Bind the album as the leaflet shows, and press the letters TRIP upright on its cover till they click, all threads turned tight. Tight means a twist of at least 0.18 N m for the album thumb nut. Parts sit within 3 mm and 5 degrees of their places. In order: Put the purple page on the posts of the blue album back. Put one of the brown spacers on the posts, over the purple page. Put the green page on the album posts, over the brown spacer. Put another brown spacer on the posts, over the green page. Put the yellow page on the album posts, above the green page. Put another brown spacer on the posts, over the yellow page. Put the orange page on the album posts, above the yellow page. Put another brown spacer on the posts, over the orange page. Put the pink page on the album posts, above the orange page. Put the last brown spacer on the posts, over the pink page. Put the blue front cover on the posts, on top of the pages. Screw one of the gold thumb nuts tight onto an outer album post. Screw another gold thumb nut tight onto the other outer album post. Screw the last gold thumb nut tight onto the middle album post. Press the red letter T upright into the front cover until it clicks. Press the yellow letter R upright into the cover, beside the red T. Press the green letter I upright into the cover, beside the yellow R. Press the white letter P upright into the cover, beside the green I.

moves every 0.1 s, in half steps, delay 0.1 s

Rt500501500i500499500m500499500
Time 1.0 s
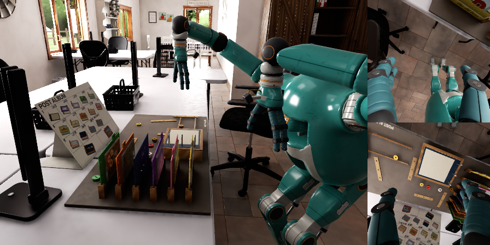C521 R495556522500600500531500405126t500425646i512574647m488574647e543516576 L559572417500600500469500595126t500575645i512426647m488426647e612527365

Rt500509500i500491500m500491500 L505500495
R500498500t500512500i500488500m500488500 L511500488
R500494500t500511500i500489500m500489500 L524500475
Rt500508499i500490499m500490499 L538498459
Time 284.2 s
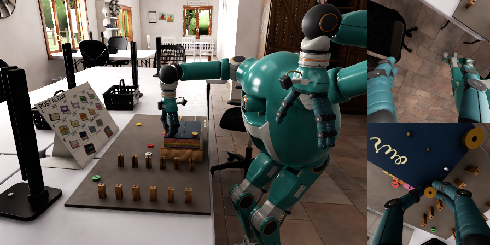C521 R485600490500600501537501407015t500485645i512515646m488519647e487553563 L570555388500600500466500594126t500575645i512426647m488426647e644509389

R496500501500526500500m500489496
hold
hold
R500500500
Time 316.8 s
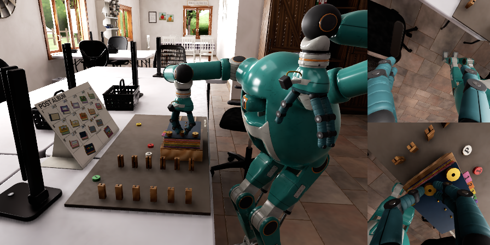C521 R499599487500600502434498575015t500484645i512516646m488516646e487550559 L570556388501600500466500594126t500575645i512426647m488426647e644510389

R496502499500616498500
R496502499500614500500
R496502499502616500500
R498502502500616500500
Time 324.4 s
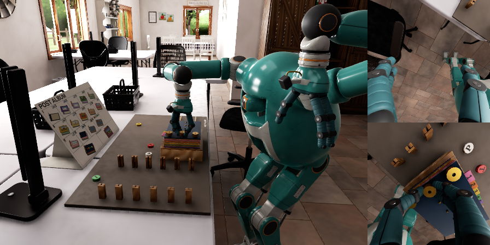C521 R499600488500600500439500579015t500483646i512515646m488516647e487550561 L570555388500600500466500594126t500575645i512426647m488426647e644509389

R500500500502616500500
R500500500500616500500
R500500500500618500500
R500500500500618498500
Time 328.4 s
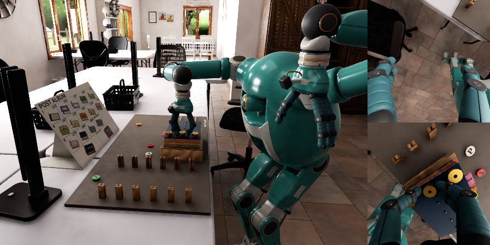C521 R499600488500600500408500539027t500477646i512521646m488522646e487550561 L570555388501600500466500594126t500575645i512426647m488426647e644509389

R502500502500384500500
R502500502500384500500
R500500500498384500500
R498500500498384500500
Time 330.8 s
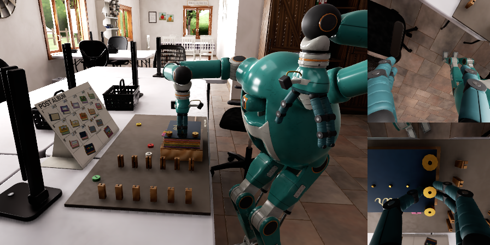C521 R499600488500600500485500401017t500483645i512516647m488517646e487549562 L570555388500600500466500594126t500575645i512426647m488426647e644509389

R500500500502612500500
R500500500502616500500
R500500500502618500500
R500500500500616498500
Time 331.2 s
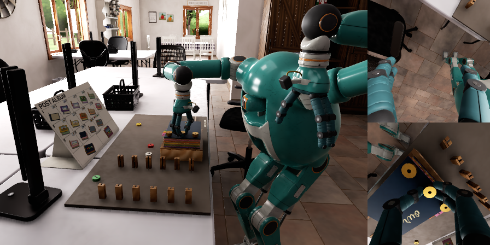C521 R499601488500600500418500443017t500483645i512516646m488517646e487549561 L570555388500600500466500594126t500575645i512426647m488426647e644509389

R500500500500618498500
R500500500502618500500
R500500500502616500500
R500500500500616498500
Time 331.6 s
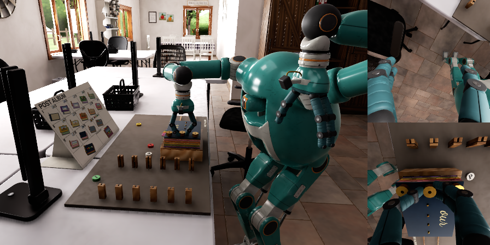C521 R499601488500600500403500526017t500482645i512516646m488517646e487550561 L570555388500600500466500594126t500575645i512426647m488426647e644509389

R500500500500616498500
R500500500502618498500e500494500
R502500500502618498500
R502500500500618500500
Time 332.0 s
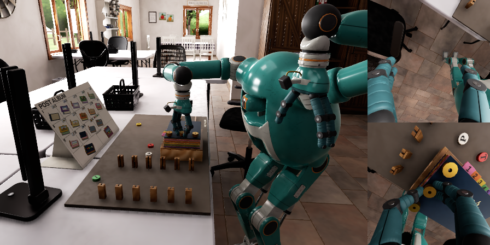C521 R498601487500600500457500590017t500482645i512516646m488517646e487550561 L570555388500600500466500594126t500575645i512426647m488426647e644509389

R502500500500616500500
R502500500500616498500
R502500500500616498500
R502500500500618498500
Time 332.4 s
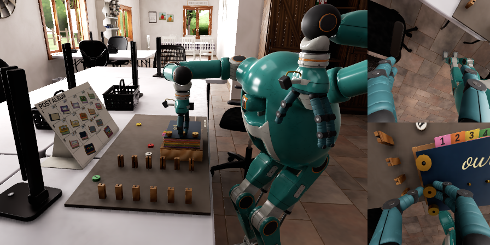C521 R498601488500600500541500591017t500482645i512516646m488517646e487550561 L570555388501600500466500594126t500575645i512426647m488426647e644509389

R502500500500618498500
R502500500502616498500
R502500500502616498500
R502500500500616498500e500496502
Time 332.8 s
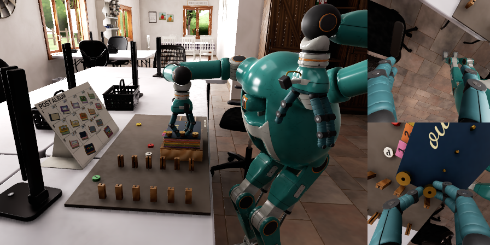C521 R498601488500600500596500528017t500482645i512516646m488517646e487551561 L570555388501600500466500594126t500575645i512426647m488426647e644509389

R502500500500618500500
R502500500500618500500
R502500500500616500500
R502500500500616498500
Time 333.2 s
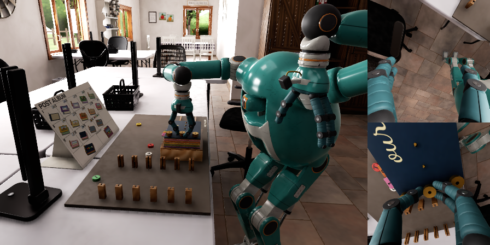C521 R498601488500600500583500444017t500482645i512516646m488517646e487551561 L570555388500600500466500594126t500575645i512426647m488426647e644509389

R502500500500592498500
R500500500500546500500
hold
hold
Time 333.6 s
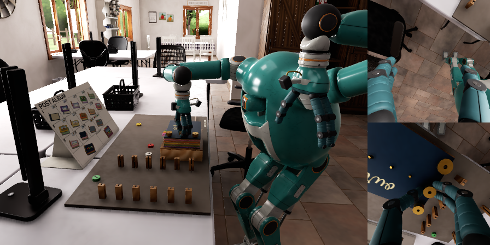C521 R498601488500600499544499410017t500482645i512516646m488517646e487552562 L570555388500600500466500594126t500575645i512426647m488426647e644509389

R500500498500498500500t500507498i500495498m500494498
R500500498500492500500t500502499i500498499m500498499
R500500500500466500500t500499500i500501500m500501500
R500500500500436500500t500498500i500502500m500503500
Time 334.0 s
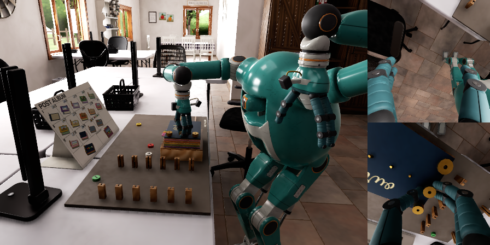C521 R498601488500600499554499416019t500481645i512517646m488517646e487552561 L570555388500600500466500594126t500575645i512426647m488426647e644509389

R500500500500410500500t500498500i500503500m500504500
R498500498500394500500m500503500
R498500498500386502500i500503500m500501500
R500500500500384502500t500499500m500501500
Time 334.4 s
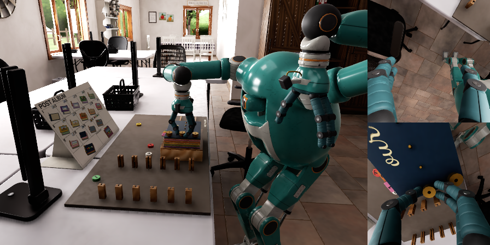C521 R498601488500600500597500474024t500479645i512519646m488521646e487551561 L570555388500600500466500594126t500575645i512426647m488426647e644509389

R500500500498384500500t500499500i500502500
R500500500498384500500
R500500498500384500500t500499500
R500500498500384502500
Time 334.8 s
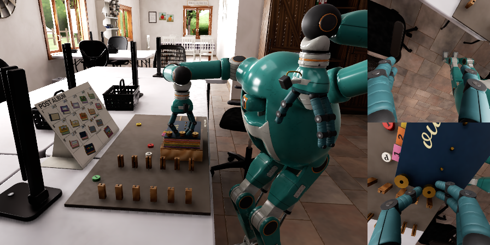C521 R498601488500600500583500556026t500478645i512521646m488521646e487551561 L570555388500600500466500594126t500575645i512426647m488426647e644509389

R502500498498384502500e498490498
R502500500498384500500
R502500500500384500500
R500498500500386502500
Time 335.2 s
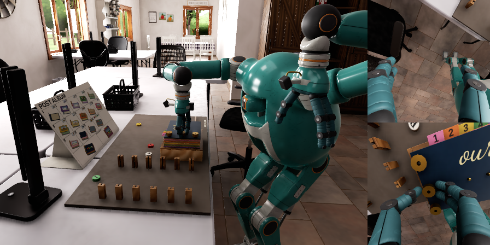C521 R499601488500600500511500599026t500478645i512521646m488521646e487550561 L570555388500600500466500594126t500575645i512426647m488426647e644510389

R502500500498386502500
R502500500498384500500
R500500500500384500500
R500500500500384500500
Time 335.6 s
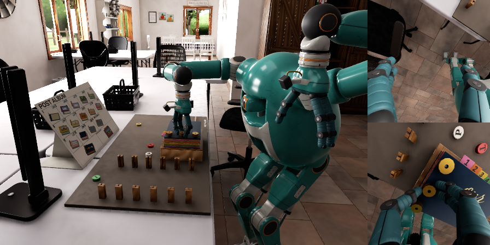C521 R499601488500600500432500573026t500478645i512521646m488521646e487550561 L570555388500600500466500594126t500575645i512426647m488426647e644510389

R502500500498384500500
R502500502498384500500
R500500502498384502500e501492506
R500500502498384502500
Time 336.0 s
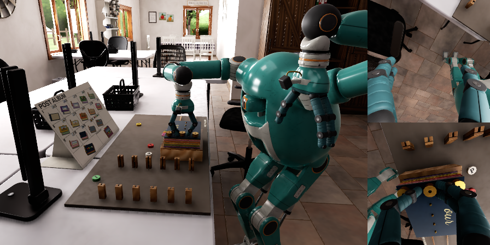C521 R499601488500600500400500496026t500478645i512521646m488521646e487550561 L570555388500600500466500594126t500575645i512426647m488426647e644509389

R500500502500386500500
R500502502500384500500
R498500500500384500500
R498500502500384502500
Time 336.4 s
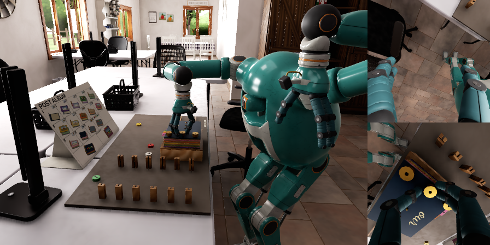C521 R499601488500600500438500422026t500478645i512521646m488521646e487549561 L570556388501600500466500594126t500575645i512426647m488426647e644509389

R500500502498386502500
R500500500498392500500
R498500500500432500500
R498500500500476500500
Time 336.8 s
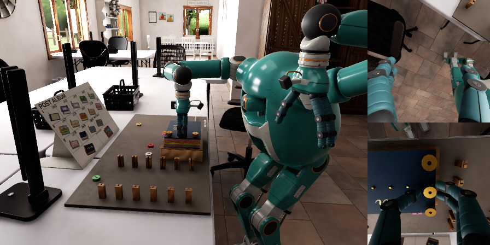C521 R499601488500600500504500400026t500478645i512521646m488521646e487549562 L570555388500600500466500594126t500575645i512426647m488426647e644509389

R500500500500496500500
hold
Rt500504500i500496500m500497500
Ri500495500m500496500
Rt500504500
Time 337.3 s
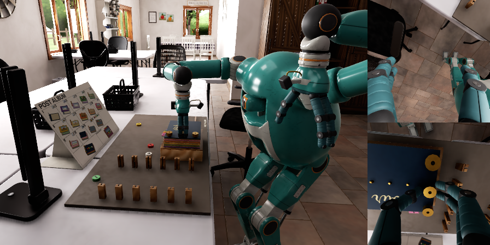C521 R499601488500600500506500400022t500480645i512519646m488519646e487549562 L570555388500600500466500594126t500575645i512426647m488426647e644509389

Rt500504500i500495500m500496500
Rt500504500i500495500m500501500
Rt500501500i500499500m500501500
Rt500504498i500497498m500497499
Rt500508496i500494497m500494498
R500500500500504500500t500505498i500496498m500495499
R500500500500526500500t500506498i500496499
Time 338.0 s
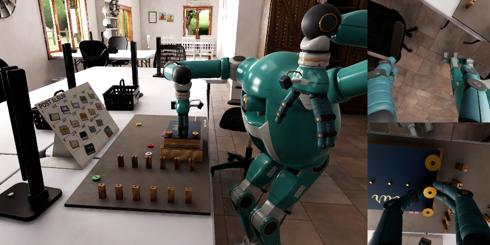C521 R499601488500600500505500400016t500483645i512516646m488518646e487550562 L570555388500600500466500594126t500575645i512426647m488426647e644509389

R500498500500556500500i500495499
R500500500502586500500t500507498m500495499
R502500500502606498500i500494498
R502500500500614498500e500494500
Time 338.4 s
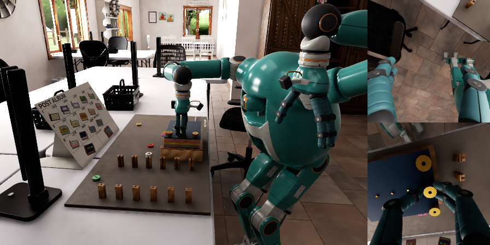C521 R499601488500600500459500409016t500483645i512516647m488518646e487550561 L570555388500600500466500594126t500575645i512426647m488426647e644509389

R500500500500616500500t500507497m500494498
R500500500502618500500t500508497i500492498m500493498
R500500500502618498500t500509496i500492497m500492497
R500500500502618498500
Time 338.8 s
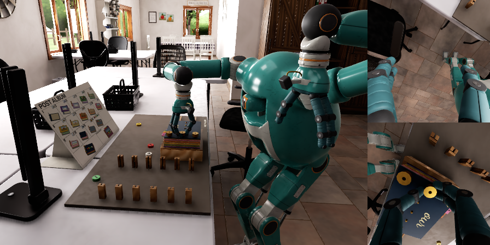C521 R499601488500600500404500472016t500484645i512516647m488517646e487549561 L570555388500600500466500594126t500575645i512426647m488426647e644509389

R500500500502616500500m500493498
R500500502502616500500
R502500502500618500500
R502500502500618498500
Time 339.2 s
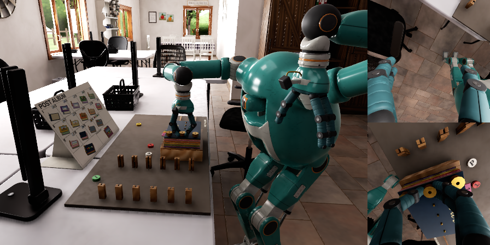C521 R499601488500600500417500555015t500483645i512515646m488516646e487550561 L570556388500600500466500594126t500575645i512426647m488426647e644509389

R502500502500618498500
R502500502502616498500
R502500502502616498500e500496502
R502500500500616498500
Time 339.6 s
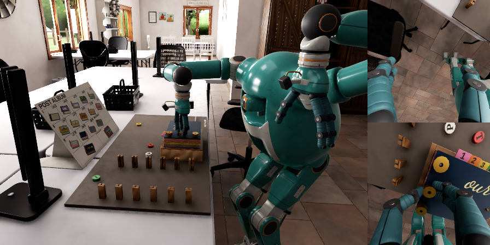C521 R498601488500600500488500599015t500483645i512515646m488516646e487550561 L570555388501600500466500594126t500575645i512426647m488426647e644509389

R502500500500618498500
R502500502502618498500
R502500502502616498500
R502500500502616500500
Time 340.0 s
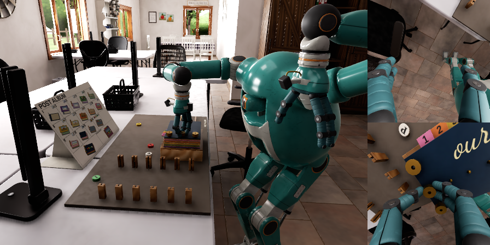C521 R498601488500600500568500573015t500483645i512515646m488516646e487551561 L570555388501600500466500594126t500575645i512426647m488426647e644509389

R502500500500618500500
R502500502500618498500
R502500502500616498500
R502500500502616498500
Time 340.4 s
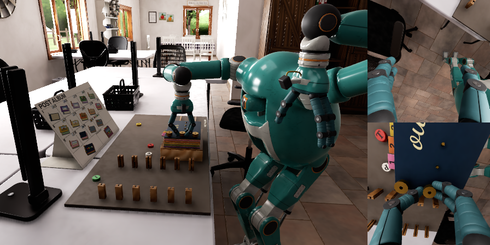C521 R498601488500600500600500495015t500483645i512515646m488516646e487552561 L570555388501600500466500594126t500575645i512426647m488426647e644509389

R502500500502616500500
R502500500500616500500e500496502
R502500500500610500500
R502500500500570498500
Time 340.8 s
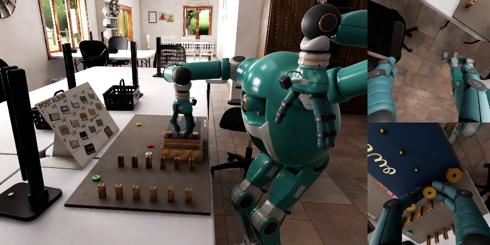C521 R498601488500600500562500421015t500483645i512515646m488516646e487551561 L570555388501600500466500594126t500575645i512426647m488426647e644509389

hold
R500500500500504500500
hold
Rt500508497i500495498m500496498
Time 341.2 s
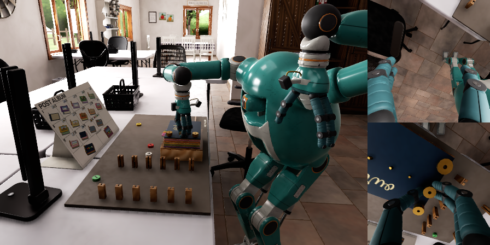C521 R498601488500600500544500410015t500483645i512515646m488516646e487552561 L570555388500600500466500594126t500575645i512426647m488426647e644509389

R500500500500498500500t500503499i500498499m500498499
R500500500500492500500t500499500i500501500m500501500
R500500500500466500500t500498500i500502500m500502500
R500500500500436500500t500496500i500503500m500503500
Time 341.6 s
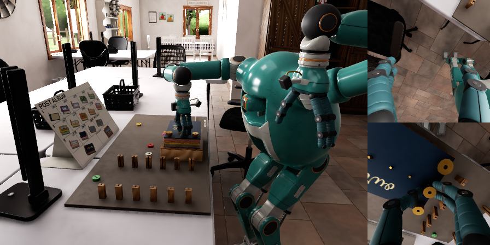C521 R498601488500600500549500413018t500482645i512516646m488517646e487552561 L570555388500600500466500594126t500575645i512426647m488426647e644509389

R500500500500410500500m500503500
R498500500500394500500
R498500498498386502500i500503500
R500500498498386502500m500501500
